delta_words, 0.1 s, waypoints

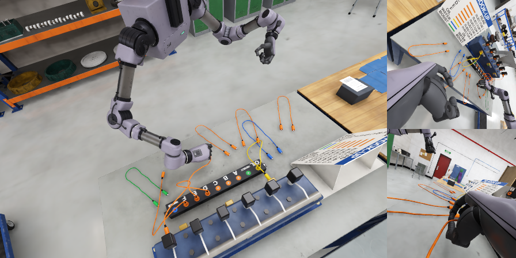R -40 852 495, 33 88 34, 89 -41 20, 0, tips 16 38 108, 21 51 109, 5 45 62, -12 43 56, -28 40 51. L 272 619 917, -86 19 -48, -46 -70 55, 12, tips 15 -27 108, 23 -66 109, 5 -43 74, -11 -40 66, -27 -37 59. Base. Camera 893, -11 79 60, 99 13 0

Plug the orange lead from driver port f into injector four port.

R right 3 down 7 near 3 tipnear 1 cw 1t501508496i499492495m500500500r500499501l501499502 L right 0 tipaway 0 close 1t499501500i500500500m500500498r500500499l500500500 B500500500
